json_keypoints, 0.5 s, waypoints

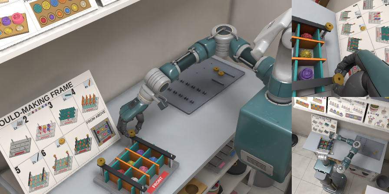R 492 151 94, 0 -1 -100, 47 88 -1, 19, tips 14 31 124, 24 64 125, 7 65 125, -10 42 56, -22 41 51. Base. Camera -220 868 1034, 53 -59 -61, -75 -66 -1
{"arm": {"points": [492.4, 152.4, 214.0, 482.9, 134.3, 94.2, 501.3, 168.3, 93.8], "thumb": [14.1, 30.9, 123.6], "index": [23.8, 63.9, 124.9], "middle": [6.6, 65.2, 124.6], "ring": [-10.4, 41.9, 55.9], "little": [-21.8, 41.5, 50.8]}, "base": [0.0, 0.0, 0.000]}

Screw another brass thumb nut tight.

{"arm": {"points": [493.3, 150.7, 213.6, 480.6, 150.4, 93.7, 504.1, 152.5, 93.5], "thumb": [20.7, 65.8, 107.5], "index": [21.3, 46.1, 117.9], "middle": [5.6, 47.7, 116.8], "ring": [-10.6, 42.1, 55.8], "little": [-21.4, 41.5, 50.6]}, "base": [0.0, -0.1, 0.000]}
